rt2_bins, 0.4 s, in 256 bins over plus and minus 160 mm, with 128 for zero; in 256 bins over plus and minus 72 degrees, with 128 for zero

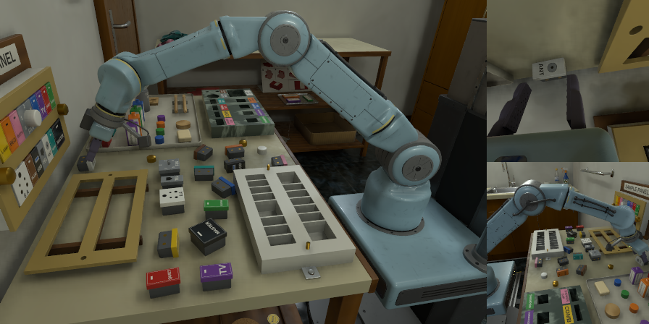R 780 -96 43, 49 3 -87, -6 100 0, 51. Camera 576 600 388, -17 -86 -48, -98 19 2

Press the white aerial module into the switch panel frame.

0 126 128 110 127 127 128 74
